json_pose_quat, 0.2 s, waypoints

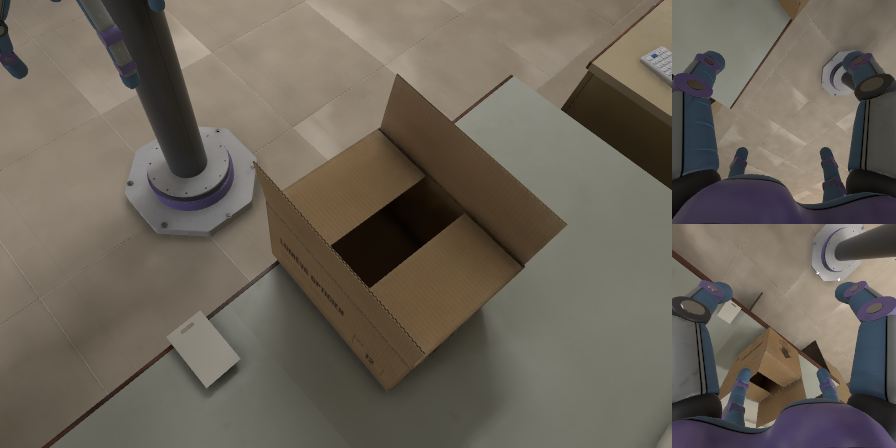R 392 -437 502, 0 2 -100, 41 91 1, 180, tips 0 -100 179, 100 0 179, 0 100 179, -100 0 179. L 737 -4 485, 0 0 -100, -45 -89 0, 195, tips 0 110 179, 110 0 179, 0 -110 179, -110 0 179. Camera 880 -791 971, -14 45 -88, 91 41 7
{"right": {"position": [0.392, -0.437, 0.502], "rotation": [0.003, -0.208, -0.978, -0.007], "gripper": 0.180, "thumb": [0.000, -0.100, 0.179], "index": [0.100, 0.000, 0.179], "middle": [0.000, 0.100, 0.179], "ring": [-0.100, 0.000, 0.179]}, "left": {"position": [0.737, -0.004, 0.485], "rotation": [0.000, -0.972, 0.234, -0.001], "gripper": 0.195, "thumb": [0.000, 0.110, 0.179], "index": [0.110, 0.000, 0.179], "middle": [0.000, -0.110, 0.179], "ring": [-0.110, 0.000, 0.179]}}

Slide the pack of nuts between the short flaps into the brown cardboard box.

{"right": {"position": [0.441, -0.453, 0.423], "rotation": [-0.006, -0.084, -0.995, -0.050], "gripper": 0.157, "thumb": [0.000, -0.091, 0.179], "index": [0.084, 0.000, 0.179], "middle": [0.000, 0.084, 0.179], "ring": [-0.084, 0.000, 0.179]}, "left": {"rotation": [0.000, -0.972, 0.234, 0.000]}}
